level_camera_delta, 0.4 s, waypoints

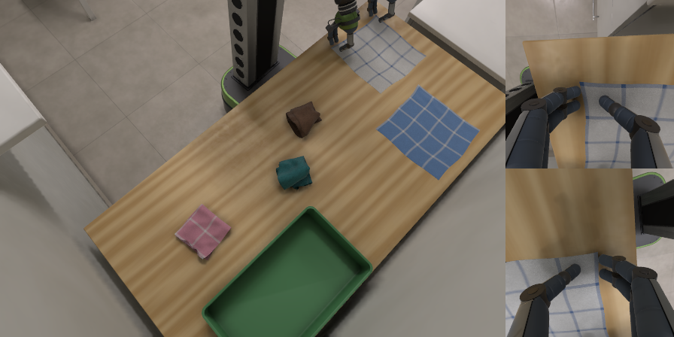R 331 945 833, 1 100 -1, -57 1 82, 26, tips 0 -22 145, 12 21 147, -12 21 147. L 499 945 975, 1 100 -1, 57 -1 -82, 26, tips 0 22 145, 12 -21 146, -12 -21 146. Base. Camera 1750, 1 94 33, 100 -1 0

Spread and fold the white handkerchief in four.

R500509500500500501500t500500500i500500500 L500509499501500501499t500500500i500500500m500500500 B500500500
